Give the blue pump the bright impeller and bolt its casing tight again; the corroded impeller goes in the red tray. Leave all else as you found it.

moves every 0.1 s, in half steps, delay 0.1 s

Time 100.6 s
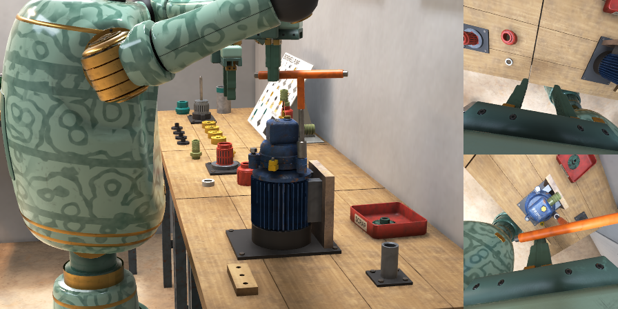C512 R526549642501600500597499475000e528504567 L502573728500600499516499401049e445522773

R611498553502488500500
R626498500502488500500
R613498441502488498500
R579498399503488496500
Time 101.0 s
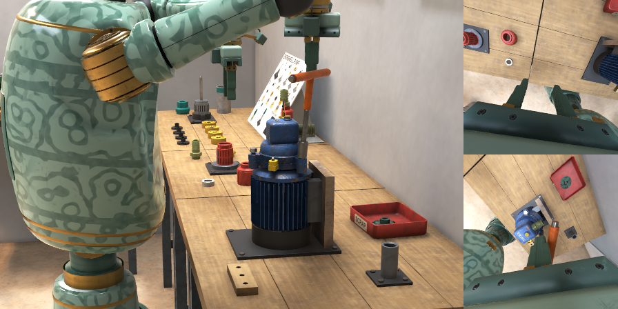C512 R551548647500600500599500485000e528503578 L502573728500600499516499401049e445522773

R522498378502488498500
R465500377500488500500
R414500409498488500500
R380498452498488500500
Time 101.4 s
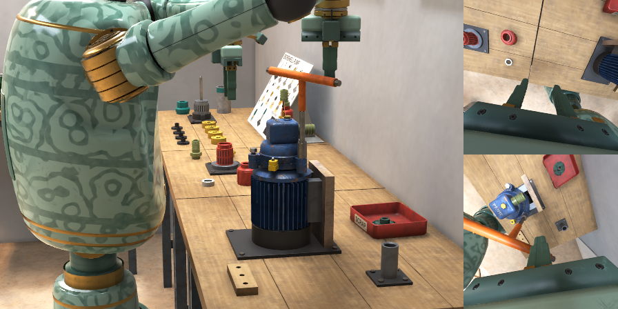C512 R550549625501600501600499493000e526503560 L502572728500600499516499401049e445522773

R376498512498488500500
R388500563498488502500
R430500606498488502500
R479500626500486502500
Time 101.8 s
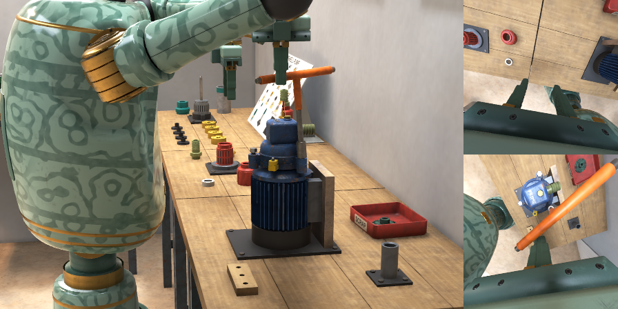C512 R526549630502600500600498502000e525502556 L502572728500600499516499401049e445522773

R540500618502488502500
R576494593502488500500
R555468545
R514442498
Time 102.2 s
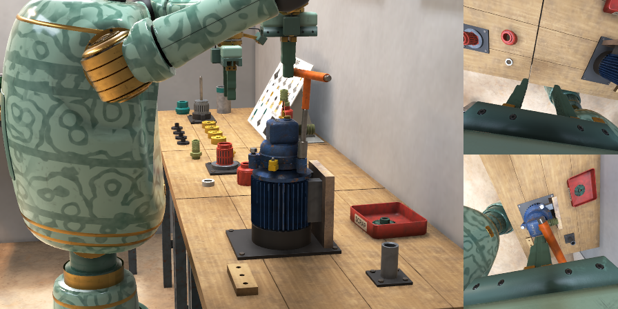C512 R535548652501600500599499511000e527500579 L502573728500600499516499401049e445522773

R501440456
R511456431500500500540e492486440
R523482431500500500540e497500443
R525500447500500502540
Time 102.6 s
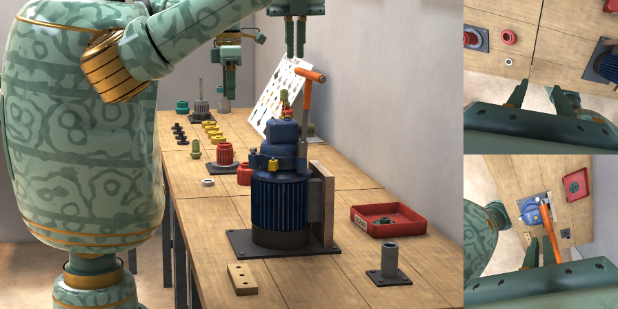C512 R538537640501600501599499511039e524495570 L502572728500600499516499401049e445522773

R515506472500500500525
R504504490
hold
hold
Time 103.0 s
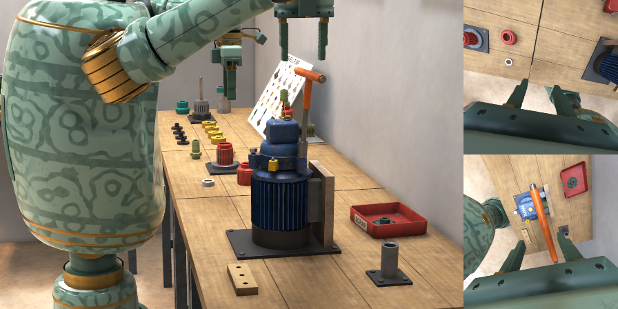C512 R540538637501600501599499511064e524496567 L502572728500600499516499401049e445523773

hold
hold
R511538508494492509500
R520576513489486518496
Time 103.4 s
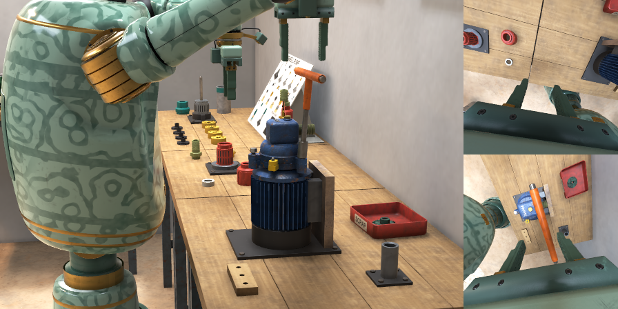C512 R541541637499600499599501513064e525497568 L501572728501600499516499401049e445523773

R515588508492488515500
R502576500497496504466
R495546495
R494518497500500500460
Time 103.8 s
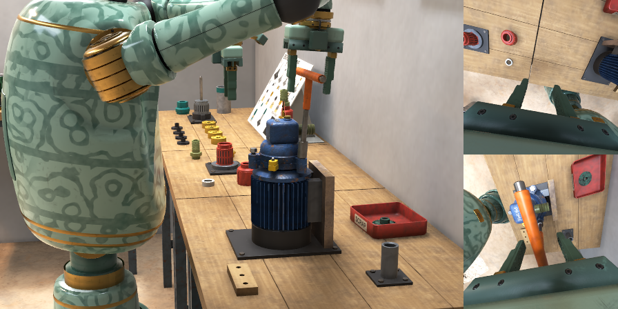C512 R543556638493600495598508518064e529504571 L502573728500600499516499401049e445523773

R498504502500500500460
R500500502500500500460
R498498500500500500472
hold
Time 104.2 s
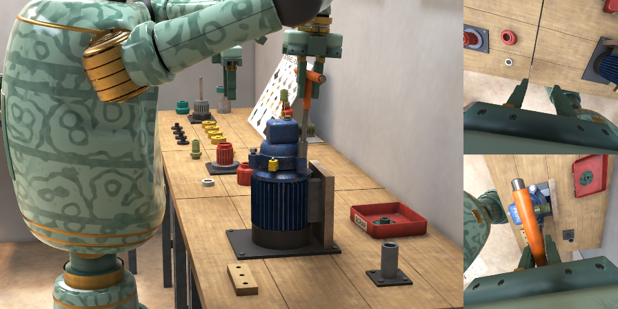C512 R542557638493600495598508518016e529506571 L502573728500600499516499401049e445523773

hold
R498498498502508498500
R489498494504544490500
R482498489505586483500
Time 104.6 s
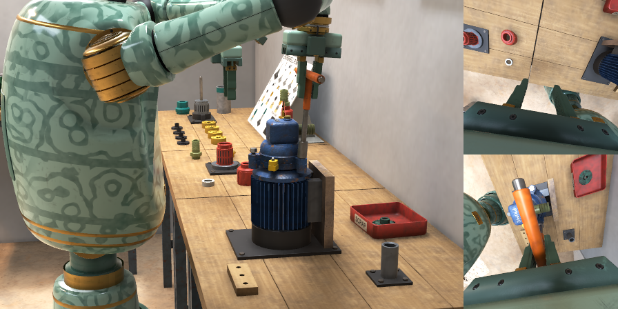C512 R542557638494600496599507512016e529506570 L502573728500600499516499401049e445523773

R485498492504608487500
R495498495503610496500
R498498500500612500500
R498498500498612500500
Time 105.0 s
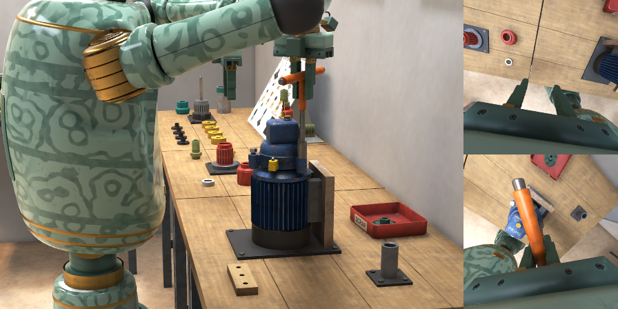C512 R540557637501600501580500440016e530509565 L502572728500600499516499401049e445523773

R498498500500612500500e508520503
R498498500500614500500
R498498500500616500500
R498498500500616498500
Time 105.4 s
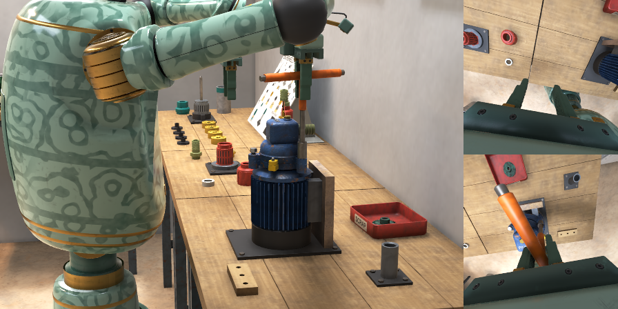C512 R540557637500600500502500400024e531513566 L502572728500600499516499401049e445522773

R498498500500618498500
R498498500500618500500
R500498500500618500500
R500498500500612500500e507528507
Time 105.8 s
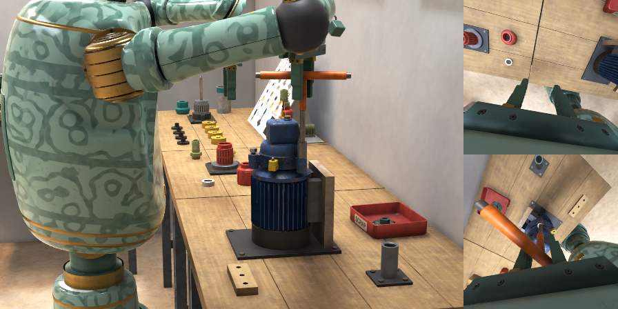C512 R540557637501600501429501429032e532517566 L502572728500600499516499401049e445522773

R500498500500576500500
hold
hold
hold
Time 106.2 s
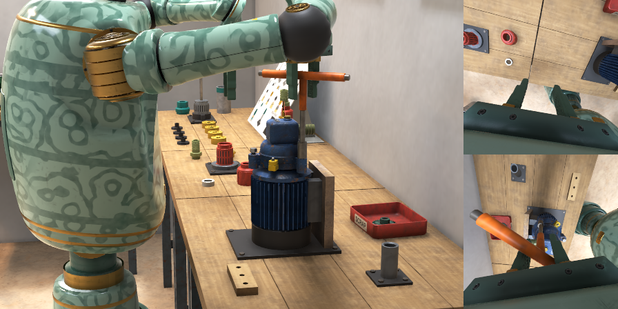C512 R540557637501600501412501452036e533519566 L502572728500600499516499401049e445522773

R498500500498468500500
R498500500498426500500
R498500500500406502500
R500496500500410502500
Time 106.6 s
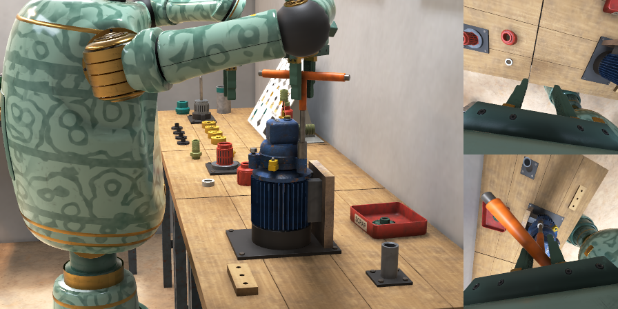C512 R540557637501600500435501424024e532517566 L502572728500600499516499401049e445522773

R500486500500442500500
R500474500
R498456500
R494450497502496500500
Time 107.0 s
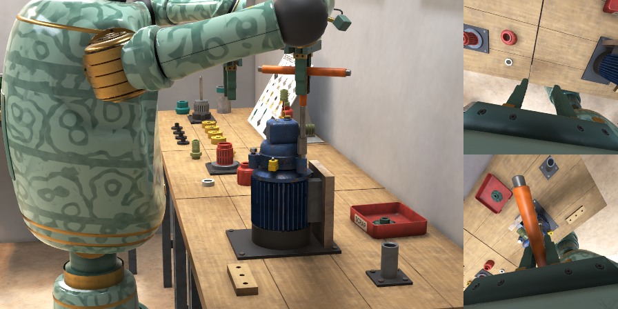C512 R540554637501600500465500406016e531513566 L502573728500600499516499401049e445522773

R475464490502468500500
R453484480500436500500
R439496476500416500500
R436498480500410500500
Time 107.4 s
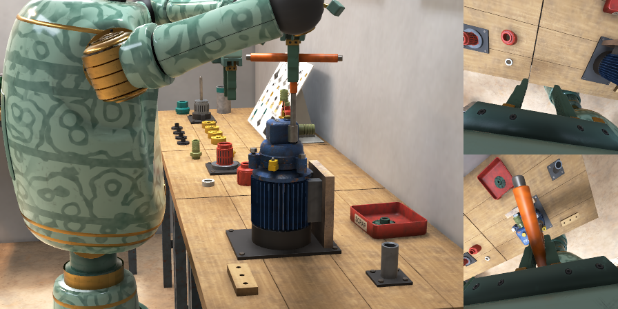C512 R533548634501600500496500400016e529508564 L502573728500600499516499401049e445522773

R442498495500408502500
R449498512498406502500
R456498533500406500500
R464500549500408500500
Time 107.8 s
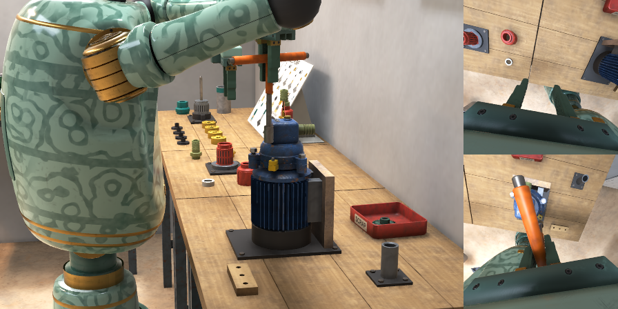C512 R522548634501600500561499421016e528506563 L502572728500600499516499401049e445522773

R471500552500410500500
R476504547500422500500
R485512532502452500500
R491520517
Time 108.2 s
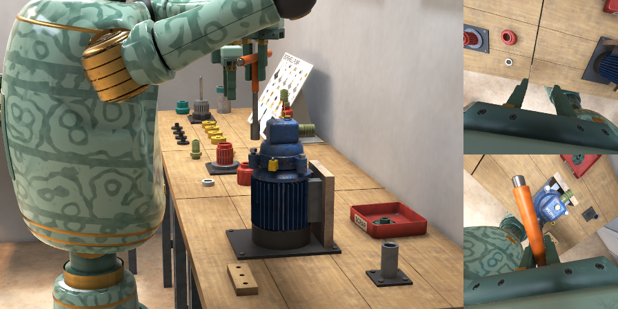C512 R515550645501600500596499472016e528503575 L502573728500600499516499401049e445522773

R497516506
hold
hold
R498498500
hold
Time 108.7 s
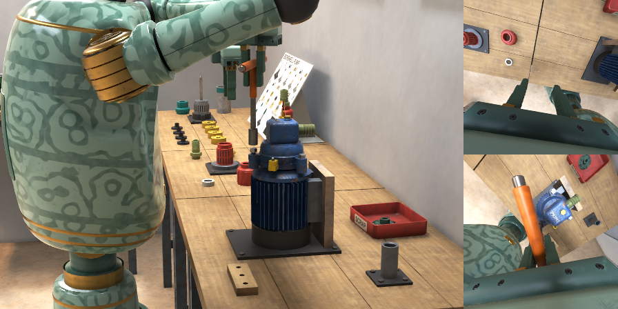C512 R515552646501600500596499472016e529504576 L502572728500600499516499401049e445522773

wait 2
R498502498
R500506498
R500508498
R498510500
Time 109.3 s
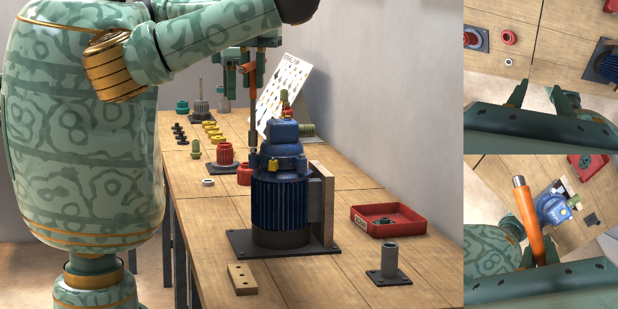C512 R515553646501600500596499472016e529505575 L502572728500600499516499401049e445522773

R498510500e506516499
R498510500e506516499
R500508498e504512499
R498508500500506502500e502504500
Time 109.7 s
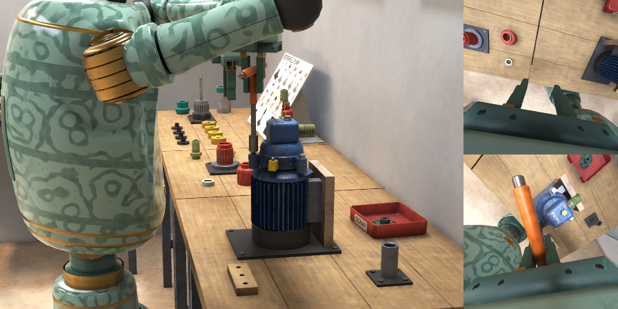C512 R515556646501600501596499472016e530508576 L502573728500600499516499401049e445523773

R498504500500548500500e503510505
R496500499500592500500
R498500500500614500500
R498500500500608500520
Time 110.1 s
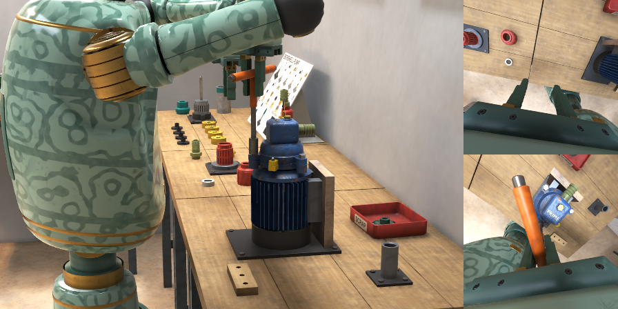C512 R515557646501600501574500433016e531511576 L502573728500600499516499401049e445522773

R498500500500570500500
hold
hold
hold
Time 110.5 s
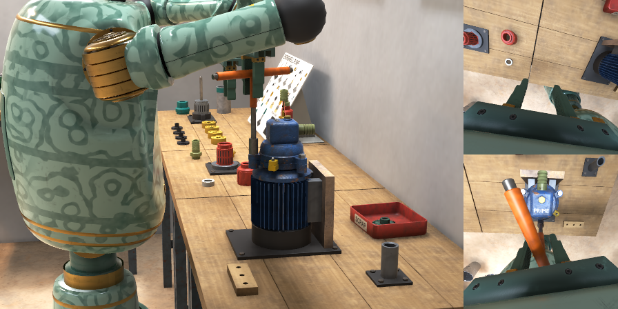C512 R515557646501600501541500409036e532513576 L502572728500600499516499401049e445522773

hold
R500460500
R498422502
R486408502
R471422503
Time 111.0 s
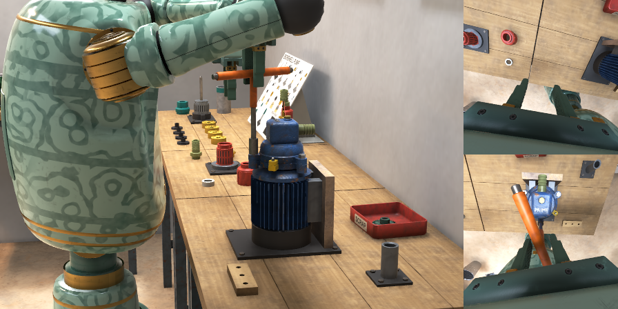C512 R515549646501600501541500409036e530507576 L502572728500600499516499401049e445522773

R446454518
R433490538
R465524563
R518542578500502500464
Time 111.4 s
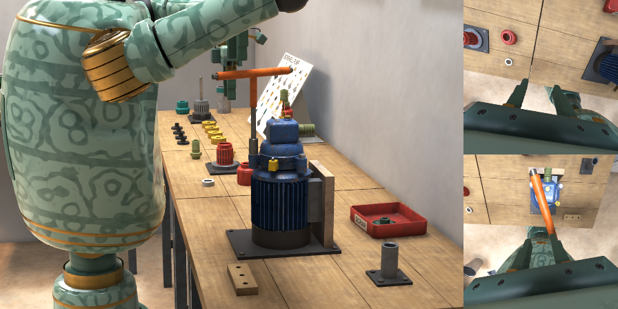C512 R504540652501600501542500409036e527501587 L502572728500600499516499401049e445522773

R572546558
R604540523500500500500
R612524470502494500500
R602510423502490500500
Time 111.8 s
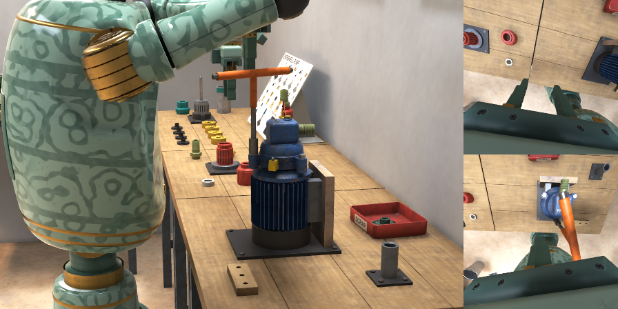C512 R519548661500600500541499409000e528505588 L502573728500600499516499401049e445522773

R559502388500488498500e510508388
R509500372500488498500e502512375
R448498386500488500500
R404498417498488500500
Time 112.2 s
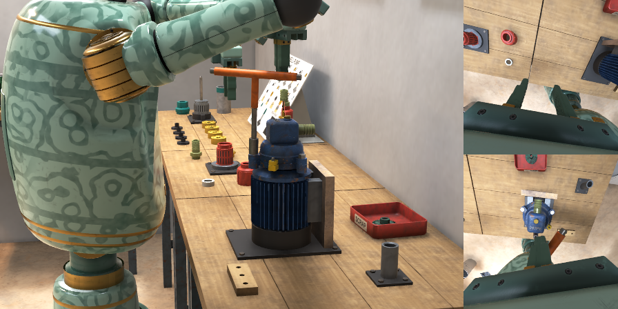C512 R529549641501600501548500412000e529506570 L502573728500600499516499401049e445523773

R379500470498486500500
R376500524498486500500
R402500577498488502500
R443500612498488502500
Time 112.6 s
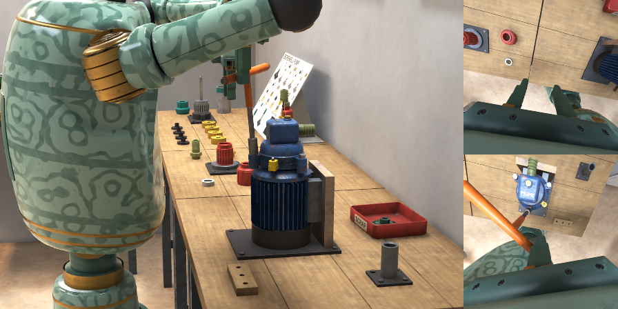C512 R507549634502600501556500417000e529506566 L502572728500600499516499401049e445523773

R500500624500488502500
R550500614502488500500
R598500573502488500500
R625500526502486500500
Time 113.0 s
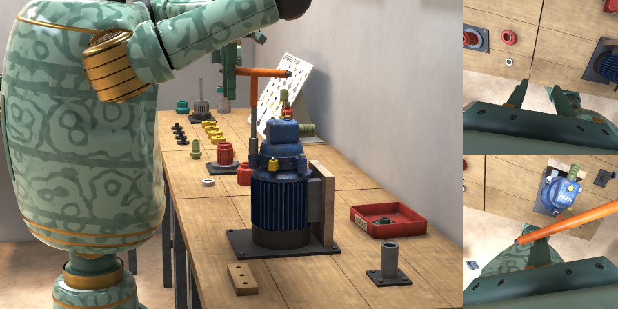C512 R505549658501600499563499423000e527503590 L502573728500600499516499401049e445523773

R623500467502486500500
R596498418502488498500
R545498384502488498500
R492498373500488498500
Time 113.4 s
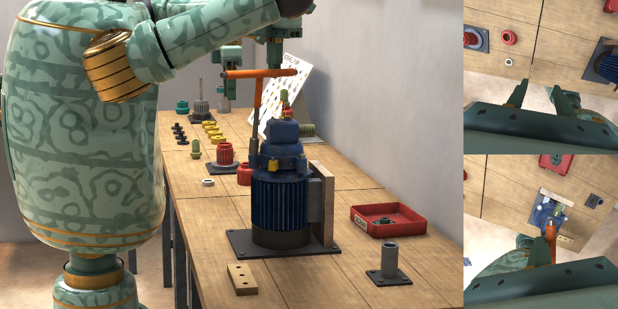C512 R528549653500600500571500429000e528503581 L502573729500600499516499401049e445523773

R436500394500488500500e492510397
R396500430498488500500e494508440
R377500486498488500500e503502509
R378500537498488502500
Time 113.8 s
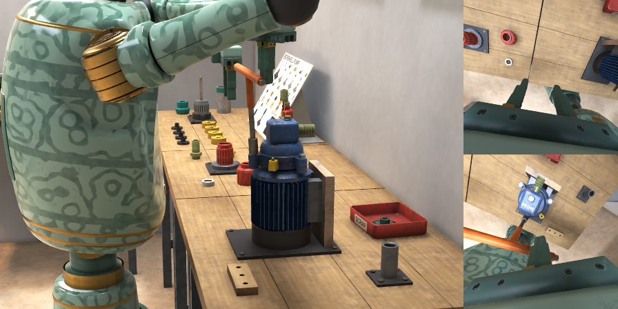C512 R518549632501600501577500436000e527504560 L502572728500600499516499401049e445522773

R411500587498486502500
R454500618498486502500
R512498626500488502500
R564498608502488500500
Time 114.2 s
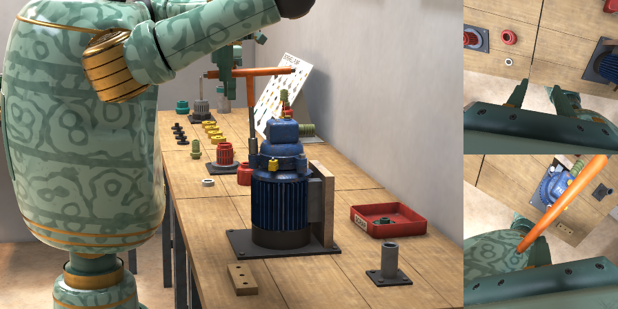C512 R500549647501600500583499444000e528502581 L502572728500600499516499401049e445522773

R605500562502488500500
R626500512502488500500
R615498454502488498500
R588498409502488498500
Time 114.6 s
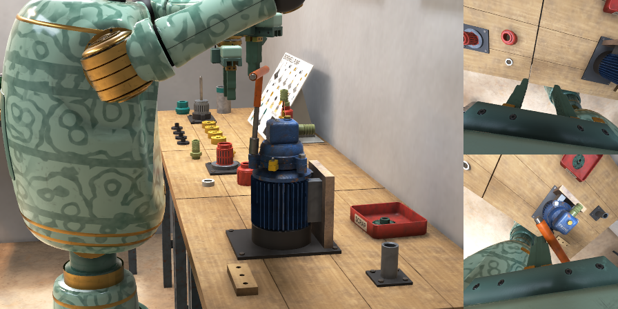C512 R519549661500600499587500451000e526501589 L502573728500600499516499401049e445522773

R532500380502488498500
R478500375500486500500
R423498400498486500500
R388498441498488500500e493504456
